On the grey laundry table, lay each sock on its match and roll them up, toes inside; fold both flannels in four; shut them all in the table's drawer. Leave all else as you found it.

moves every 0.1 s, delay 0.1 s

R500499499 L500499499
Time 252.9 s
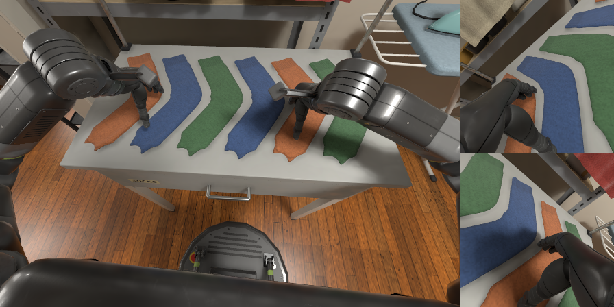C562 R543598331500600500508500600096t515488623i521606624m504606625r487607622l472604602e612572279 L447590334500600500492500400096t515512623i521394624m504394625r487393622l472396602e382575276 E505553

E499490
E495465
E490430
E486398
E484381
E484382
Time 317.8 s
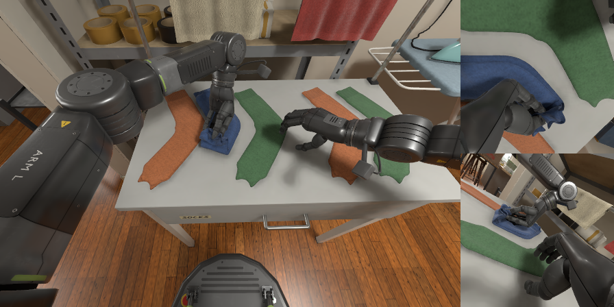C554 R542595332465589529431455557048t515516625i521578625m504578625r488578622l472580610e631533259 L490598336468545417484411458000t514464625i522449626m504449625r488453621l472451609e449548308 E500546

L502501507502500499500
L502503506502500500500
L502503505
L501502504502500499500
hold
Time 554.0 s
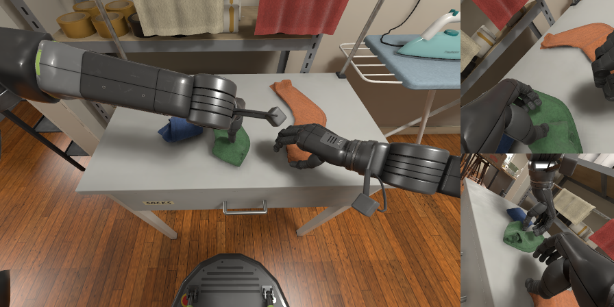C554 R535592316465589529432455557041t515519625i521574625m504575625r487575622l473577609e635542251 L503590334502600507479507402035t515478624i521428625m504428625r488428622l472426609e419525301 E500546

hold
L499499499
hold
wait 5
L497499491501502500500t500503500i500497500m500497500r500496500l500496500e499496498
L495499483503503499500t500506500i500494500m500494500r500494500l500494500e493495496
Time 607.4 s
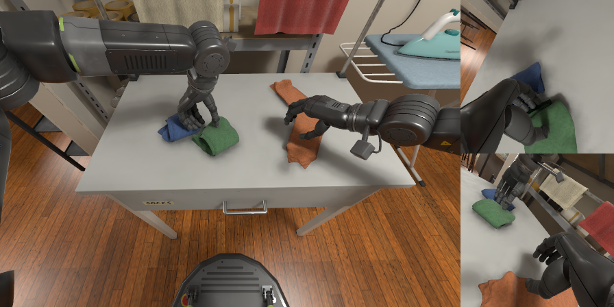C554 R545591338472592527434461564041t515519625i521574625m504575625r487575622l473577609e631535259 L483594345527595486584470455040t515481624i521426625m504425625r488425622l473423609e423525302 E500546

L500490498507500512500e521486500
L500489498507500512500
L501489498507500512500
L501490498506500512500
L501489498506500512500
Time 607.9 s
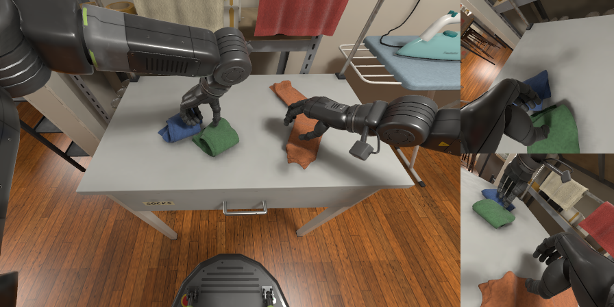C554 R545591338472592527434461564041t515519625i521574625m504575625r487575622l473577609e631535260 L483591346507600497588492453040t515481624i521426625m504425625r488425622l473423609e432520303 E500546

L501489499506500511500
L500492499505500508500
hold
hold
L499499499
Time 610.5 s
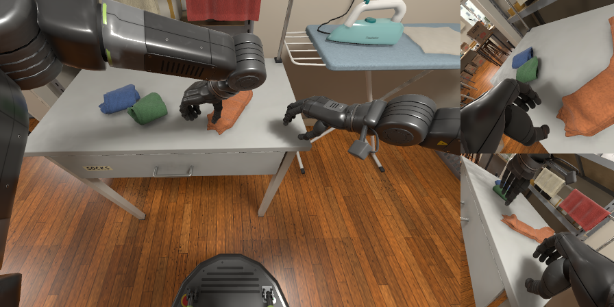C554 R545591338472592527433461564041t515519625i521574625m504575625r487575622l473577609e631535260 L482588346494600503588507453040t515481624i521426625m504425625r488425622l473423609e440517302 E500546

hold
hold
hold
L499499499500503500500t500504500i500496500m500496500r500497500l500496500
L500499499499507500500t500509500i500491500m500491500r500491500l500491500
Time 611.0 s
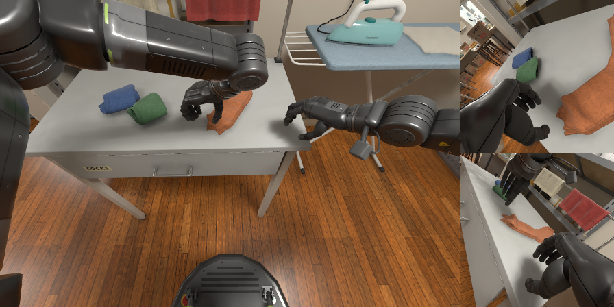C554 R545591338472592527434461564041t515519625i521574625m504575625r487575622l473577609e631535260 L483587346494600503588507453040t515481624i521426625m504425625r488425622l473423609e439517302 E500546

L500499499499510499500t500513500i500487500m500487500r500487500l500487500
L500499499499511499500
L500499499499512499500
L501499499499512499500
L500499500499513499500
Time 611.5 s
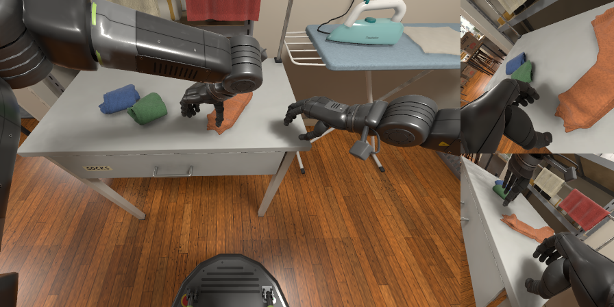C554 R545591338472592527434461564041t515519625i521574625m504575625r487575622l473577609e631535260 L483588346495600502580506440067t515494624i521412625m504412625r488412622l472409609e436516302 E500546

L501499500499514499500
L500499500499516500500
L501500500498516500500e490497497
L501500500498517499500
L501500501498517499500
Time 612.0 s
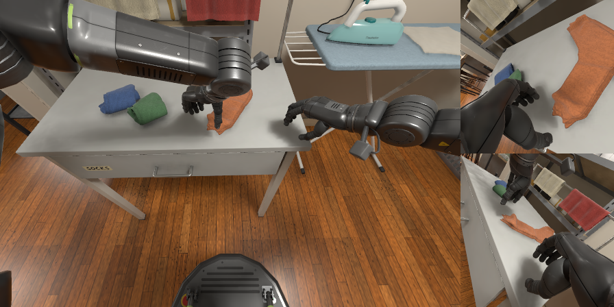C554 R545591338472592527434461564041t515519625i521574625m504575625r487575622l473577609e631535260 L484588346496600501563504423068t515494624i521412625m504412625r488411622l472409609e431515301 E500546

L501500501499518499500
L501501501498518499500
L501501500498518499500
L501502501498518499500
L501502501498518499500e487502497
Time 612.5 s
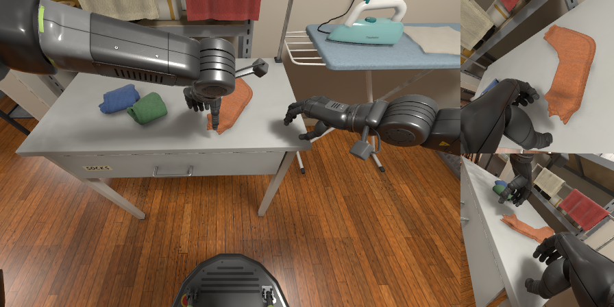C554 R545591338472592527434461564041t515519625i521574625m504575625r487575622l473577609e631535260 L485588347497600499538500407068t515494624i521412625m504412625r488411622l472409609e424516299 E500546

L502502501498518499500
L502501501499518499500
L502502501499518499500
L501502502498518498500
L501502502498517498500
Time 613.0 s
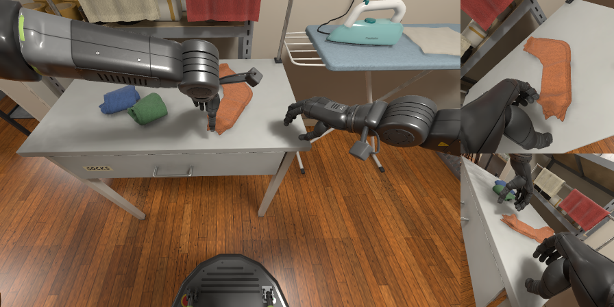C554 R545591338472592527434461564041t515519625i521574625m504575625r487575622l473577609e631535260 L486590348497600497509497400068t515494624i521412625m504412625r488411622l472409609e418518298 E500546

L501502502498516499500
L502502501499516499500
L502503501498516499500e495505500
L502504501498515500500
L502505502497514500500
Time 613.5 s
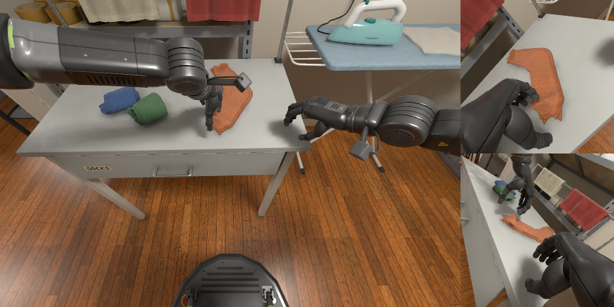C554 R545591338472592527434461564041t515519625i521574625m504575625r487575622l473577609e631535260 L488592349498600494481493402068t515494624i521412625m504412625r488411622l472409609e412522297 E500546

L502507502497513501500
L501509502497512501500
L501511501498511501500
L500515500499508500500
L499516500499504500500
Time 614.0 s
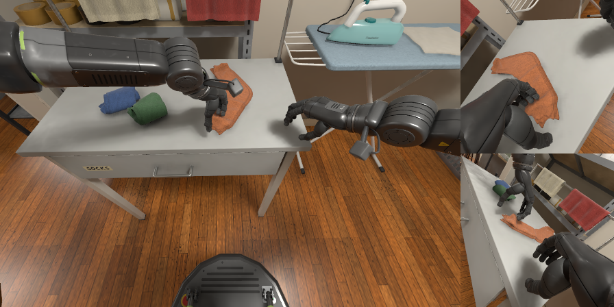C554 R545591338472592527434461564041t515519625i521574625m504575625r487575622l473577609e631535260 L489596350494599490460488409068t515494624i521412625m504412625r488411622l472409609e412525298 E500546

L499512499
L499504499500501500500
hold
hold
hold
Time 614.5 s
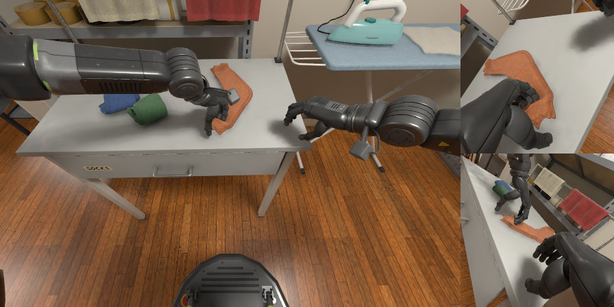C554 R545591338472592527434461564041t515519625i521574625m504575625r487575622l473577609e631535260 L489600350494599489456488411068t515494624i521412625m504412625r488411622l472409609e412528299 E500546

L499500496
L499500493
L498499490
L497499489i501500500e497494497
L497499487e496496497
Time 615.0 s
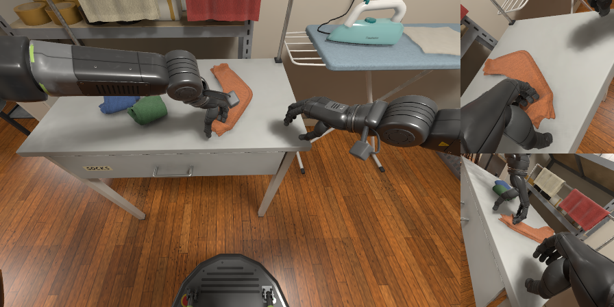C554 R545591338472592527434461564041t515519625i521574625m504575625r487575622l473577609e631535260 L489600348494599489456488411068t515494624i521412625m504411625r488411622l472409609e411528299 E500546

L497499486e496496497
L497500485
L497499485
L497499484
L497499484
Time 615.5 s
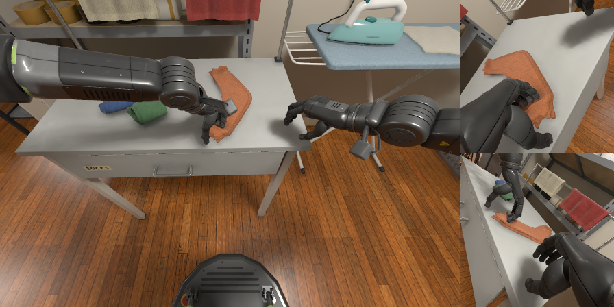C554 R545591338472592527434461564041t515519625i521574625m504575625r487575622l473577609e631535260 L488600341494599489456488411068t515495624i522411625m504411625r488411622l472409609e409526297 E500546

L497500484i499500500
L497500485
L497499485
L497499485
L497500486
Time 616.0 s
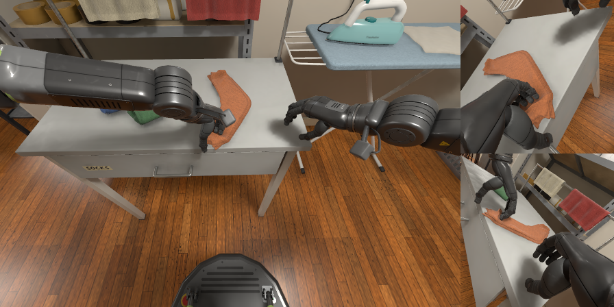C554 R545591338472592527434461564041t515519625i521574625m504575625r487575622l473577609e631535260 L487600334494599490456488411068t515495624i521411625m504411625r488411622l472409609e406526295 E500546

L497500488i500501501m500500501
L497499490
L498499491e499496498
L499500494i501501500m500501500
hold
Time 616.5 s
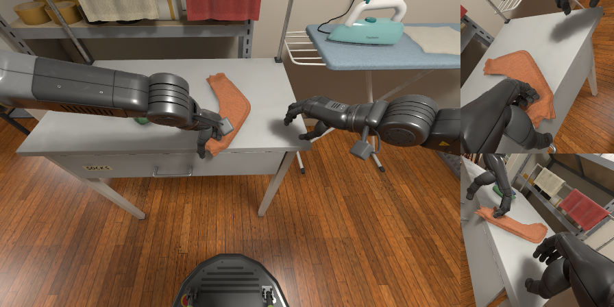C554 R545591338472592527434461564041t515519625i521574625m504575625r487575622l473577609e631535260 L486600329494599490456488411068t515495624i521412626m504411626r488411622l472409609e404525294 E500546

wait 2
Li500500499
hold
L499500498501500499500m500501499
L498501497504500498500
L498503497508500496500
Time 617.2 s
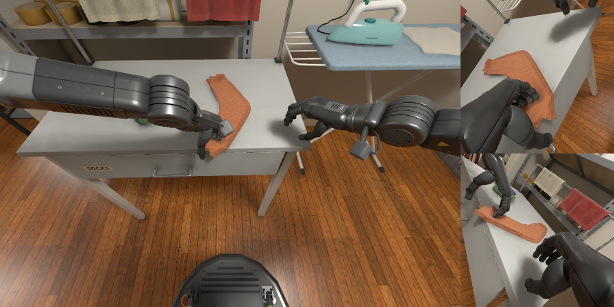C554 R545591338472592527434461564041t515519625i521574625m504575625r487575622l473577609e631535260 L486601329494599490456488411068t515495624i521412625m504412625r488411622l472409609e404525294 E500546

L498503497510500495500
L498504497512500494500m500499500
L498504497513500493500
L498506497514500493500
L498505497515500492500m500499501
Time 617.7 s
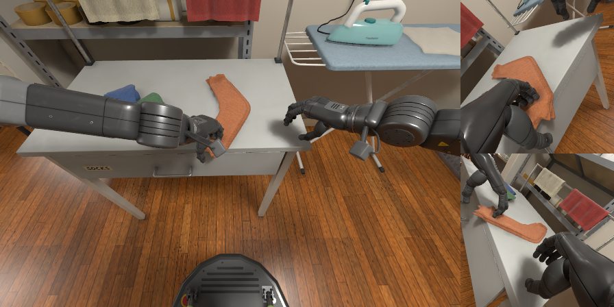C554 R545591338472592527434461564041t515519625i521574625m504575625r487575622l473577609e631535260 L486603329502600507456507410068t515495624i521412625m504412625r488411622l472409609e399531292 E500546

L499506497515500492500e489526496
L499506498516500492500
L499506498516500492500
L499506499516500492500
L499506499515500492500
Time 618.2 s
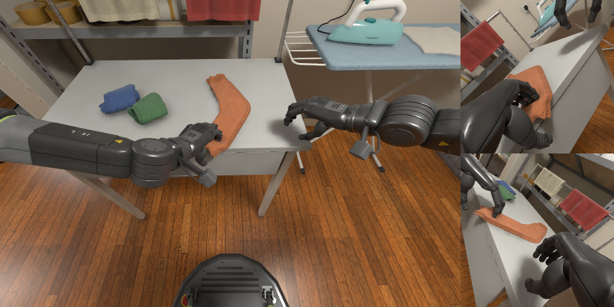C554 R545591338472592527434461564041t515519625i521574625m504575625r487575622l473577609e631535260 L486605329515594531459535416068t515495624i521412625m504411626r488411622l472409609e393544290 E500546

L499506499515500493500
L500505499514500493500e496526494
L500505500513500494500
L500504501512500494500
L500504500510500495500
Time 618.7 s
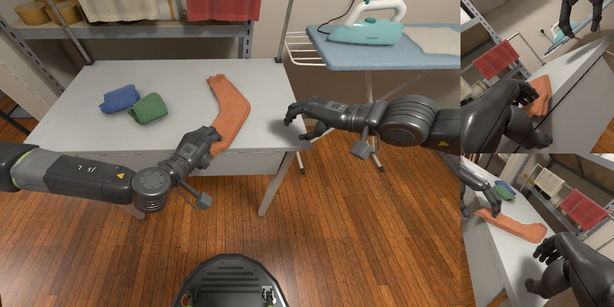C554 R545591338472592527434461564041t515519625i521574625m504575625r487575622l473577609e631535260 L487608330525581552464558427068t515495624i521412625m504411626r488411622l472409609e390558286 E500546

L500502499507500496500
L500501499504500498500
hold
hold
hold
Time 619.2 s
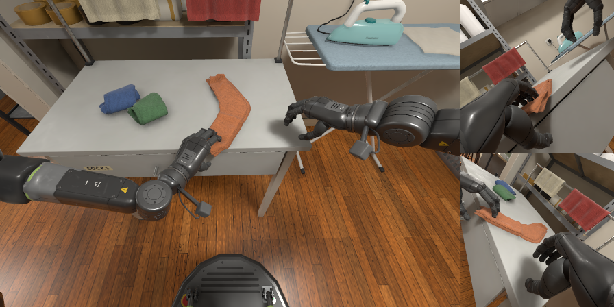C554 R545591338472592527434461564041t515519625i521574625m504575625r487575622l473577609e631535260 L487609330529574561468567433068t515495624i521412625m504411626r488411622l472409609e390564285 E500546

hold
L499497500t500496500i500505500m500503499r500502500l500504501
L499495501t500494500i500507500m500505499r500504500l500506501
L501494502499500501500m500505500r500504500
L503493503t500495500i500506500m500505500r500504500l500504500
L505493504t500496500i500505500m500505500r500505500l500503500
L505493505499500500500t500496500i500505500m500505500r500505500l500503500
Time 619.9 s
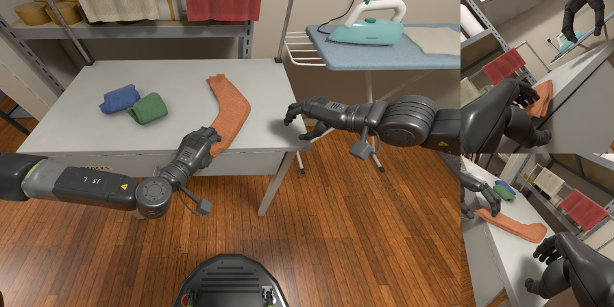C554 R545591338472592527434461564041t515519625i521574625m504575625r487575622l473577609e631535260 L487607331528575560467566433056t515489624i521419625m504417625r488416622l473416610e390562285 E500546

L505494504t500496500i500505500m500504500r500505500l500503500
L503494502t500496500m500504500r500505500l500503500
L502494500t500496500i500504500m500504500r500505500l500503500
L500493498499500500500t500496500i500504500m500504500r500505500l500503500
L499493497t500496500i500504500m500504500r500506500l500503500e500492502
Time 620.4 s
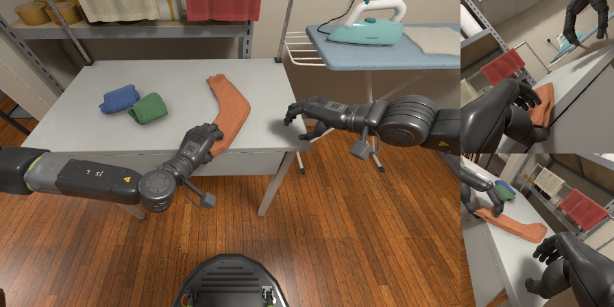C554 R545591338472592527434461564041t515519625i521574625m504575625r487575622l473577609e631535260 L489605333528576559467565432042t515483624i521427625m504424625r488424622l472421610e391561287 E500546

L498494497499500501500t500496500i500504500m500504500r500506500l500503500
L498496497t500496500i500503500m500504500r500506500l500503500
L499495498t500496500i500504500m500504500r500506500l500503500
L499496498t500496500m500504500r500506500l500504500
L498497498499500500500t500496500i500504500m500504500r500506500
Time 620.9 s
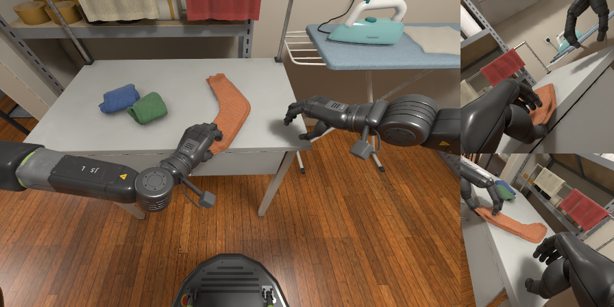C554 R545591338472592527434461564041t515519625i521574625m504575625r487575622l473577609e631535260 L489602332528577558466564431030t515477624i521433625m504431625r488433622l472426610e391558287 E500546

L498498497t500496500i500504500m500504500r500506500l500504500
Lt500496500i500504500m500504500r500506500l500505500
L499498497t500496500i500504500m500504500r500506499l500505500
L498499498499500501500t500496500i500504500m500504500r500506499l500506500
L498499497t500496500i500504500m500504500r500506500l500506499
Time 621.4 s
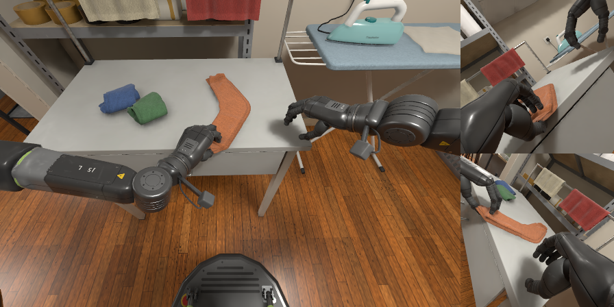C554 R545591338472592527434461564041t515519625i521574625m504575625r487575622l473577609e631535260 L489602331528577557466563431018t515471624i521439625m504437625r488443622l472433610e391557287 E500546

Lt500495500i500504500m500504500l500506499
L499498498t500495500i500504500m500504500r500505500l500506500
L499498498499500500500t500495500i500504500m500504500r500505500
L499497499t500495500i500505500m500504500l501505500
Lt500495500i500505500m500505500l501506500
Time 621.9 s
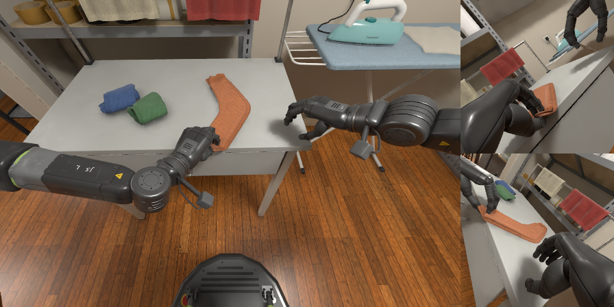C554 R545591338472592527434461564041t515519625i521574625m504575625r487575622l473577609e631535260 L488601330527578556465562430005t515464625i521445625m504443625r487451622l472442609e390556287 E500546

L500498499t500494499i500506499m500505500l500505500
Lt500492500i500507499m500505500l500505500
Lt500496499m500506499l500504500
Lt500494498i499503499m500502499
Lt501480493i498510496m500505497
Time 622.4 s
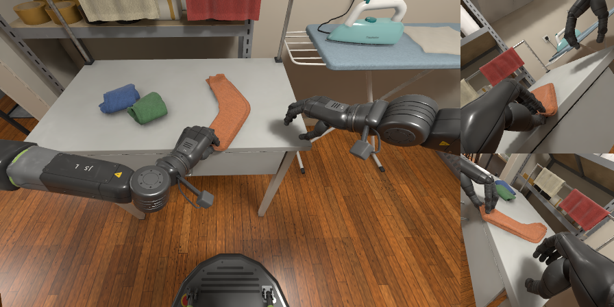C554 R545591338472592527434461564041t515519625i521574625m504575625r487575622l473577609e631535260 L488601330527579556465562429001t515463626i522448626m504448626r488453622l472450609e390556287 E500546

Lt503467486i498516493m501508495
Lt505459479i498522490m501511494
hold
Li495521490
L499497500498500501500
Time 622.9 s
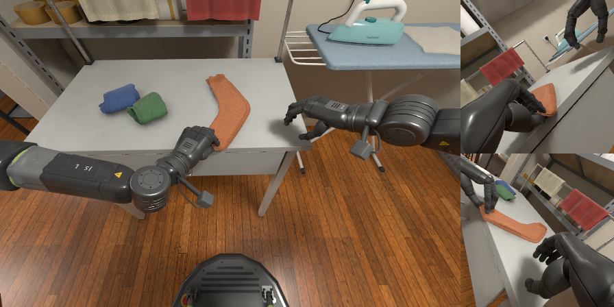C554 R545591338472592527434461564041t515519625i521574625m504575625r487575622l473577609e631535260 L488601330527579556465562429000t514461625i521448626m504449626r488453622l472451609e390556287 E500546

L499495500495500503500i497522490
L500493501493500504500
L501492501491500504500
L501492501490500505500
L500491501490500505500e505473504
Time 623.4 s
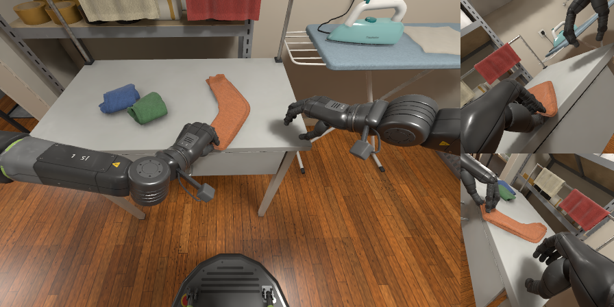C554 R545591338472592527434461564041t515519625i521574625m504575625r487575622l473577609e631535260 L488599330523584549463554424000t514461625i523448626m504449626r488453622l472451609e391551288 E500546

L500492501489500506500
L500491502488500506500
L500492503487500507500
L501492503487500507500
L501493503486500507500
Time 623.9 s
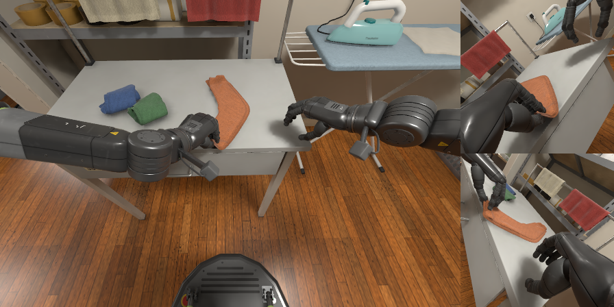C554 R545591338472592527434461564041t515519625i521574625m504575625r487575622l473577609e631535260 L488597331515594532459535416000t514461625i523448626m504449626r488453622l472451609e394538290 E500546

L501493503486499507500
L502493505485499507500
L503493506485499507500e518473505
L504493508485499507500
L504494509485499507500
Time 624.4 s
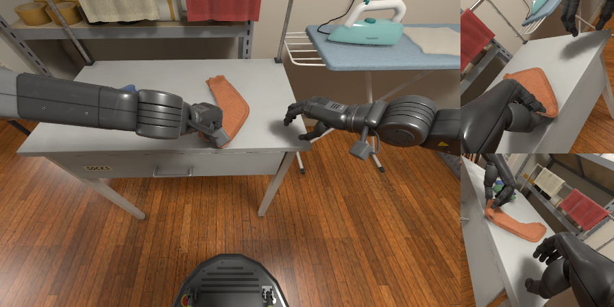C554 R545591338472592527434461564041t515519625i521574625m504575625r487575622l473577609e631535260 L489594333503600508457509410000t514461625i523448626m504449626r488453622l472451609e401526292 E500546

L505495509485499507500
L505496509484500507500
L505497510484500508500
L504498510485499508500
L504499509486499507500
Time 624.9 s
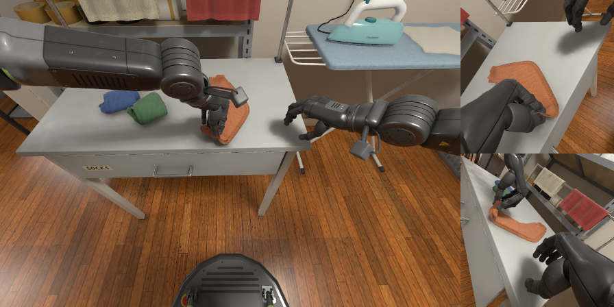C554 R545591338472592527434461564041t515519625i521574625m504575625r487575622l473577609e631535260 L491592337491598483458481411000t514461625i523448626m504449626r488453622l472451609e412521296 E500546

L504500509486499507500
L504502509486499506500
L504503509486499506500e529508511
L504504508487500506500e530510511
L504503508487500506500e531511510
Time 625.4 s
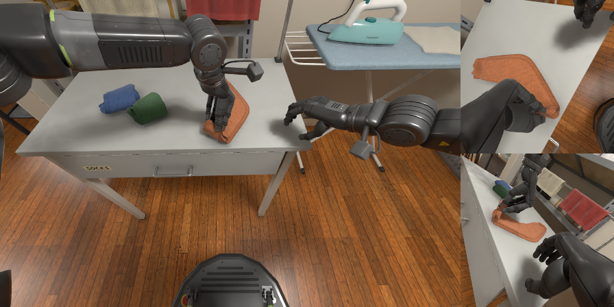C554 R545591338472592527434461564041t515519625i521574625m504575625r487575622l473577609e631535260 L493593341482590460463456418000t514461625i523448626m504449626r488453622l472451609e424524302 E500546

L504505508488500506500e531513509
L503504509489499505500
L503506508490499505500
L502507507491500505500
L502508506492500505500
